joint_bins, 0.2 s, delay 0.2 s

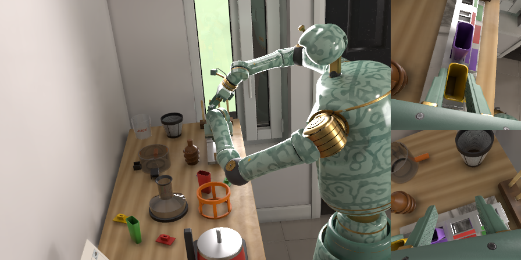R joints 104 48 -93 97 -132 64 23, 672 -220 178, 62 18 -76, 28 -96 1, 59. L joints 71 9 -60 83 -145 78 -29, 591 -89 96, 27 -58 -77, -91 -41 -2, 27. Torso joints 227. Base. Camera -113 1489 1040, 41 -79 -46, -91 -41 -10

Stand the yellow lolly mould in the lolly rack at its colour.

128 128 128 128 128 128 128 137 128 128 128 128 128 128 128 89 128 128 128 128
